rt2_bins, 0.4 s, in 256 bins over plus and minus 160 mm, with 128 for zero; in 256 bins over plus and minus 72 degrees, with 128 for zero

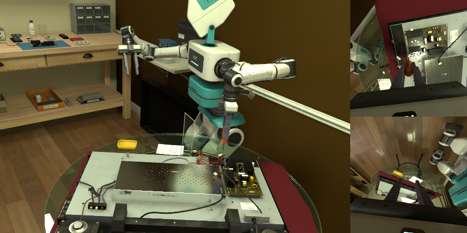R 480 -132 308, 0 57 -82, -100 -1 0, 46. L 231 562 230, 0 0 -100, 36 93 0, 23. Base. Camera 923 1664 888, -34 -84 -42, -94 35 6

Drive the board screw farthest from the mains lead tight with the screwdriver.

0 128 128 128 128 128 128 164 127 128 120 128 128 128 254 128 128 128
